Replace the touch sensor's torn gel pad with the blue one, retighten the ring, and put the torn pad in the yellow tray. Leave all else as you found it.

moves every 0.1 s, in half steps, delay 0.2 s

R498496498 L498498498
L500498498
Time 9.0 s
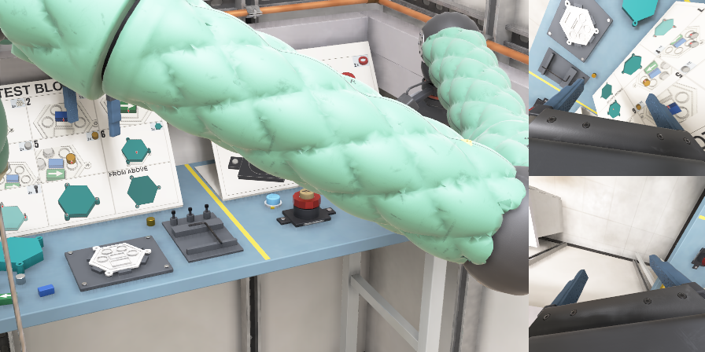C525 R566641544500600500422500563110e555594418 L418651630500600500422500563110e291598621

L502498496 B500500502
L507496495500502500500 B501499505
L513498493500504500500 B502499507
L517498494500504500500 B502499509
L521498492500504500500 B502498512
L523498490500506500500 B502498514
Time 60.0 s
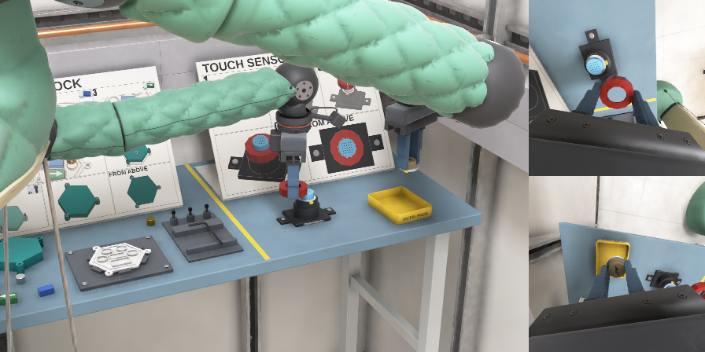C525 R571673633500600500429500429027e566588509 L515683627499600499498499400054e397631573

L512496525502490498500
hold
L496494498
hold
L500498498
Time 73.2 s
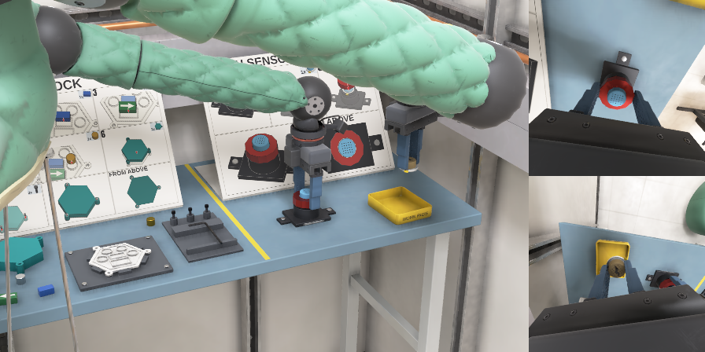C525 R571673633500600500429500429027e566588508 L521694636500600500541500409064e405598598

L496494498500454500500
L496496498500414500500e535500473
L496496498500394500500
L496496498502390500500
L496498498502390500500
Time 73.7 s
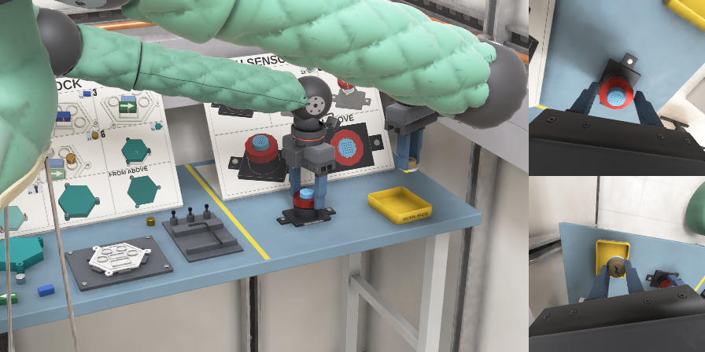C525 R571673633500600500429500429027e566588508 L521694635500600500568500427064e405599598

L496496498500392500500
L496494498500390500500e535502473
L496496498500388500500
L496496498502390500500
L496496496500390500500
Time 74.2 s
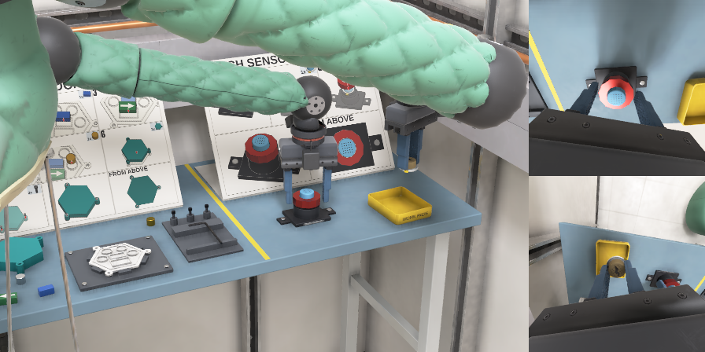C525 R571673633500600500429500429027e566588508 L521693636500600500598500521064e404602595

L498494498500392500500e535500471
L496496498500392500500
L496496498502390500500
L496498498500390500500e535498473
L496496500500390500500
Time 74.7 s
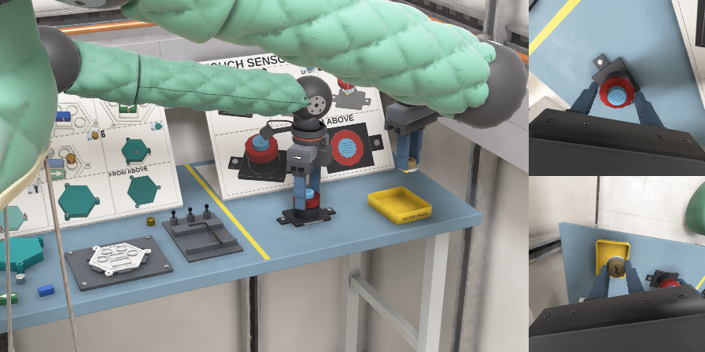C525 R571673633500600500429500429027e566588508 L521693636500600500533500594064e404606593

L496496500502390500500
L496496496502392500500
L496494498500392500500
L498496498500390498500e537494475
L498498498500388500500
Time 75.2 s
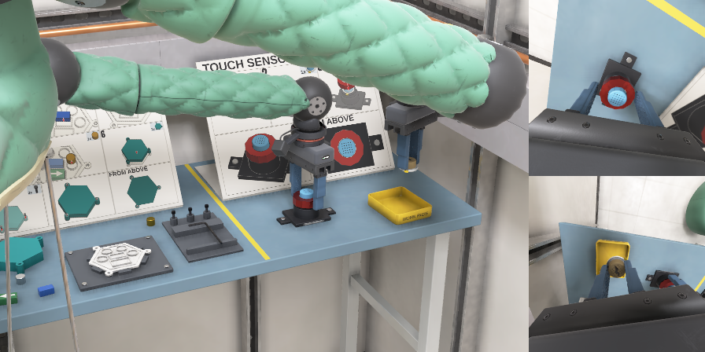C525 R571673633500600500429500429027e566588508 L521693636499600500436499577064e405610589

L498494498502388500500
L496496496502390500500
L496496498500390500500e532492477
L496494500500390498500
L496496500502390500500
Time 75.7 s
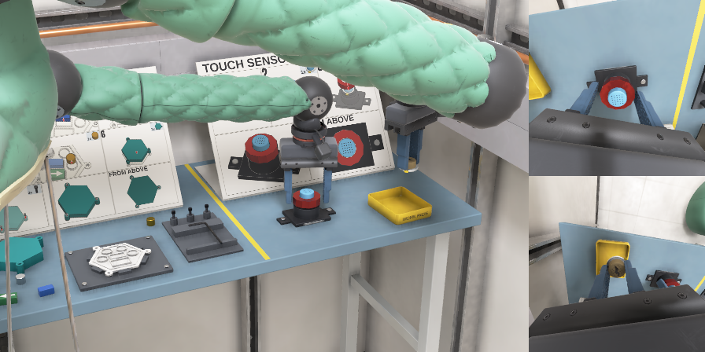C525 R571673633500600500429500429027e566588508 L521694635499600500401499485064e406614584

L496498496500390500500
L498494496500390500500e538486480
L498496498502398500500
L496496500502436500500
L496496498500478500500
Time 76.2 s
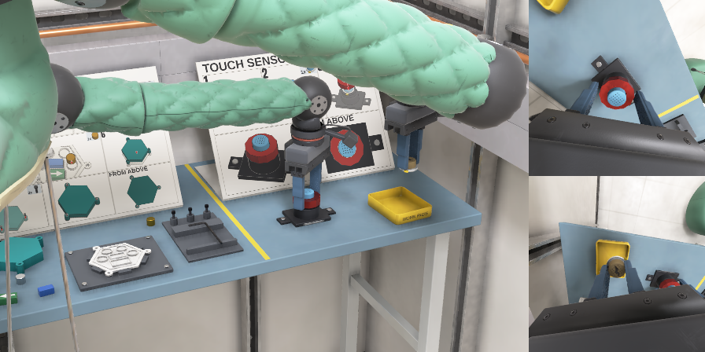C525 R571673633500600500429500429027e566588508 L521693635500600499462499408064e408618580

hold
L496494498502500500481
hold
hold
hold
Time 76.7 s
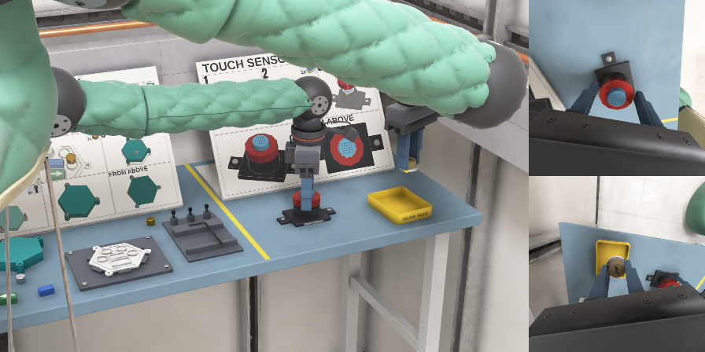C525 R571673633500600500429500429027e566588508 L521693636499600500490500400061e408619578

L496496498500508500500
L496496498500546500500
L496496498498588500500
L496496498498606500500e522460518
L496496498498610500500
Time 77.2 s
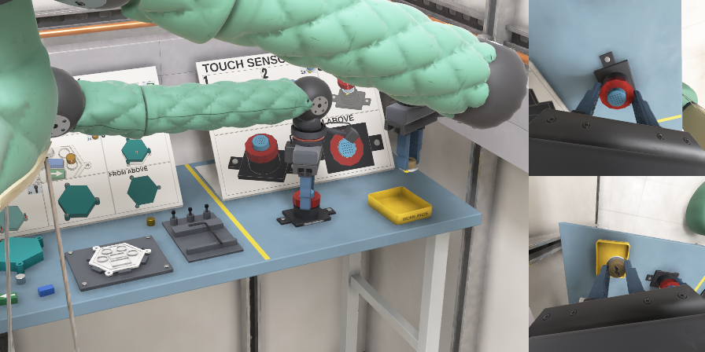C525 R571673633500600500429500429027e566588508 L521693636499600500476500403054e408618579

L496496498498608500500
L496496498498608500500
L498496500500610500500e531460511
L498496500500610500500
L498496500500610500500
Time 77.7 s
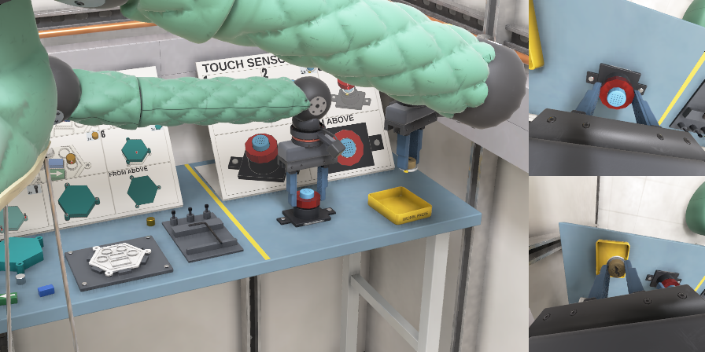C525 R571673633500600500429500429027e566588508 L521693635500600500405500469054e406615584

L498496500500608502500
L498496500500610502500
L498496498500610500500e534466505
L498496498500608500500
L498496498500610500500
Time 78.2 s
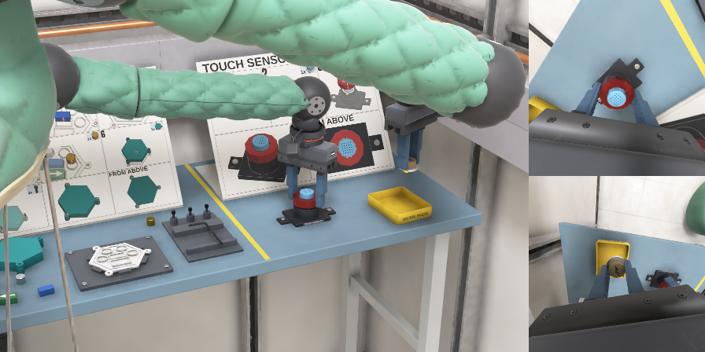C525 R571673633500600500429500429027e566588509 L521694635500600500425500566054e405611588

L500496498500608500500
L500496498500608500500
L500496498500610500500e534472497
L500496498500608500500
L498496498500612500500
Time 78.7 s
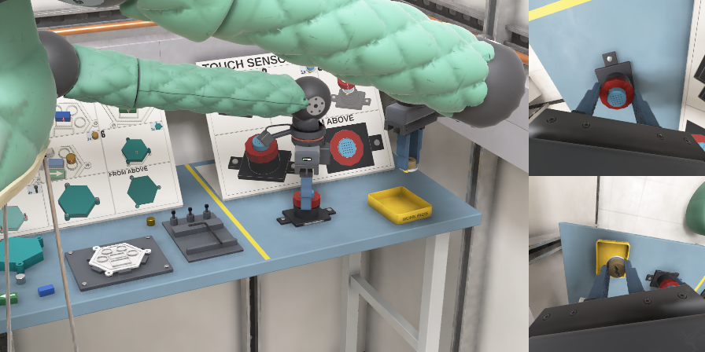C525 R571673633500600500429500429027e566588508 L521694636500600500517500599054e405607592

L498496498500608500500
L498496496500608500500
L498496496500612500500e537476489
L498496496500612500500
L498496496500608500500
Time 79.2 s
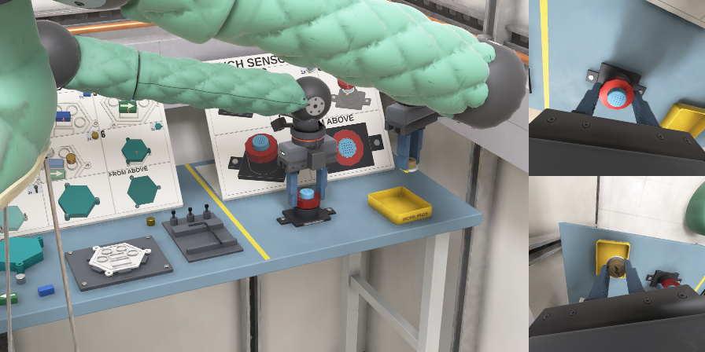C525 R571673633500600500429500429027e566588508 L521694636500600500593500538054e404603595

L498496496498610500500
L498496496498610500500
L498496496500608500500e538482486
L496496496500604500500
L496496498500564500500
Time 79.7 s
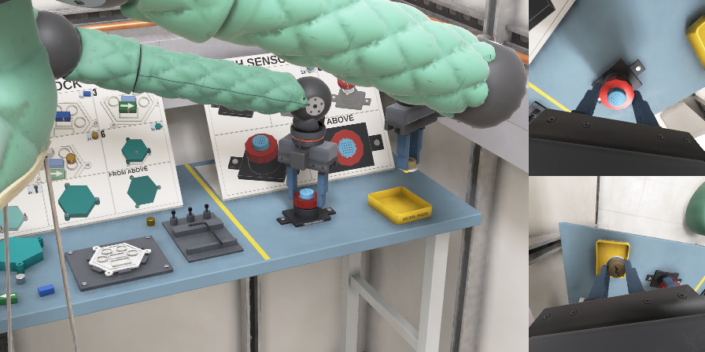C525 R571673633500600500429500429027e566588508 L521694636500600500580500440054e405600597

L496496498500522500500
hold
hold
L496496498500500500510
hold
hold
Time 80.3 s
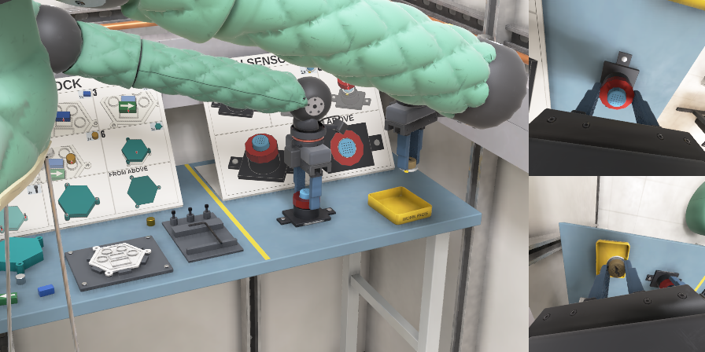C525 R571673633500600500429500429027e566588508 L521694636500600500542500409054e405598598

hold
L498494498500492500500
L498496498500458500500
L496496498500420500500
L496496498500404500500e533504473
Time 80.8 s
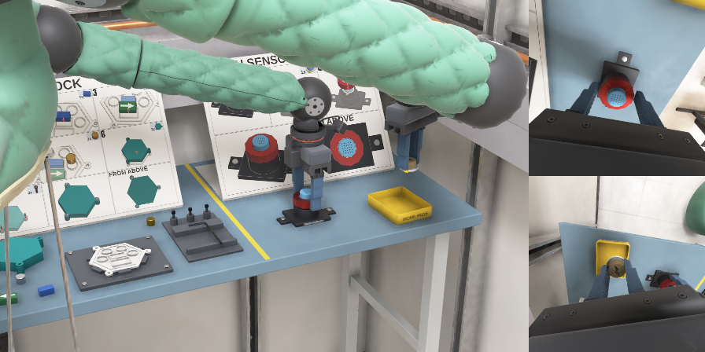C525 R571673633500600500429500429027e566588508 L521694636500600500543500410064e405598598

L496496498500400500500
L496496498502402500500
L496496496502400500500
L496496498500400500500
L496496498500398500500e535500473
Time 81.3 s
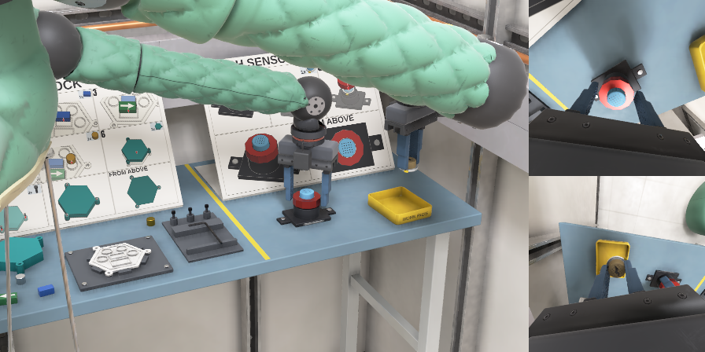C525 R571673633500600500429500429027e566588508 L521694636500600500596500472064e405600597

L496496498500398500500
L498494498500402500500
L496496498500400500500
L496496498502400500500
L496496498502402500500e535498475
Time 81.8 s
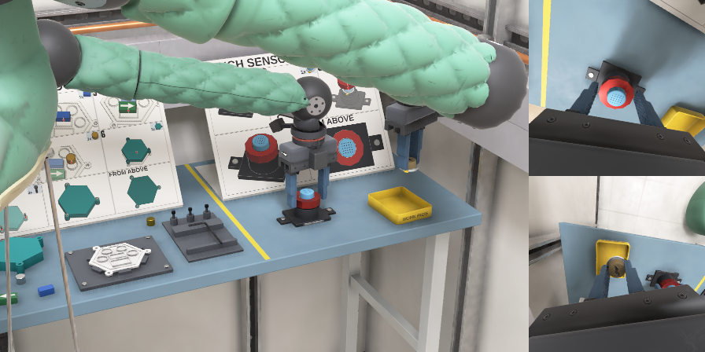C525 R571673633500600500429500429027e566588508 L521694636500600499579501561064e405604594

L496496498500406500500
L496494500500442500500
L496496498500480500500
hold
L496496500500500500481
